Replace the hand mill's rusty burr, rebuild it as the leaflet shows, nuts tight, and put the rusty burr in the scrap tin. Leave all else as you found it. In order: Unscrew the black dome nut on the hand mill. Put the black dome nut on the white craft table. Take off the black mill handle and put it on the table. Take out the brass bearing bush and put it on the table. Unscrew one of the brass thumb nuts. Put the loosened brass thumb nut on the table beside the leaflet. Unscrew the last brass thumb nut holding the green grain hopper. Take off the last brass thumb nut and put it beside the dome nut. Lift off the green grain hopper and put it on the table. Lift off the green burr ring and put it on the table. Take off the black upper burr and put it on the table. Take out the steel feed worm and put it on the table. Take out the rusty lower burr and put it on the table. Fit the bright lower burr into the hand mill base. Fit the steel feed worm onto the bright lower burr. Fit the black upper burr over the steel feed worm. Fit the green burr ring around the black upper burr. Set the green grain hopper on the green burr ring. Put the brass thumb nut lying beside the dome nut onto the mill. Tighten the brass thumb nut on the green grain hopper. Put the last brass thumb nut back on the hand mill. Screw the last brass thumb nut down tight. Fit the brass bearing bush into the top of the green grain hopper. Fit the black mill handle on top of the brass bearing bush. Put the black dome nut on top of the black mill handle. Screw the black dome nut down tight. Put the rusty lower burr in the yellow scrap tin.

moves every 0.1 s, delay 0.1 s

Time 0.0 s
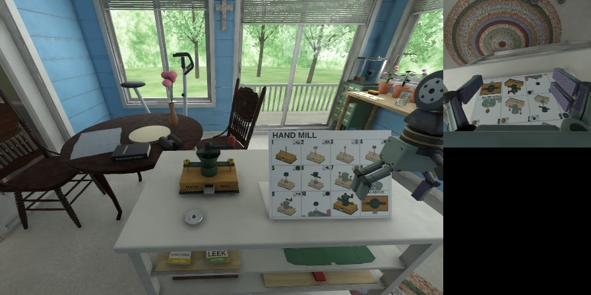C529 R599576328500600500401500511120e586549245

hold
R500497500
R500490500e500491500
R500482500e500482500
R500477500e500476500
R500479500e500478500
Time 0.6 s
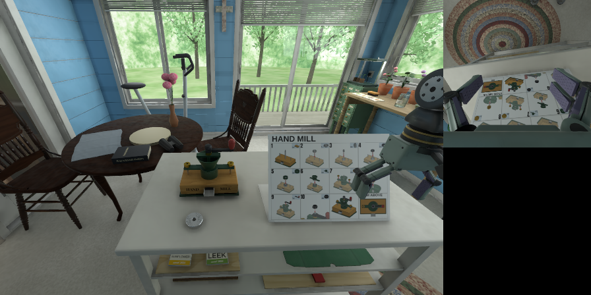C529 R599575328500600500401500511120e586550245

R500485500e500484499
hold
hold
hold
hold
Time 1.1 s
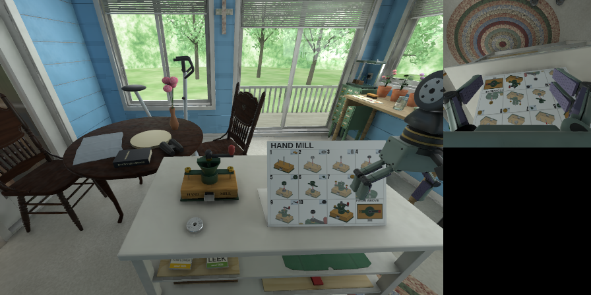C529 R599576328500600500401500511120e586548245

R490491506500501500460
R479484514500502500460
R463482523500502500460
R452485530500502500460
R446488533500503500460
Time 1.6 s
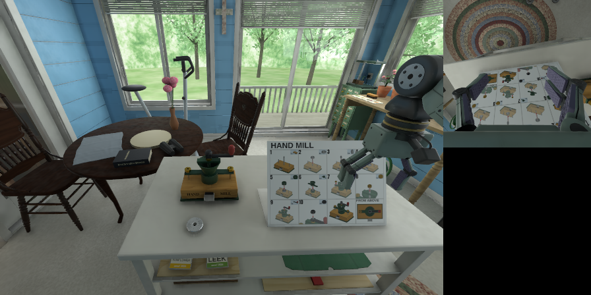C529 R588570335500600500401500514101e585546250

R444490535500503500460
R443492535500503500460e487487537
R445493534500503500464e486491539
R444494534500504501500
R445496534500504501500
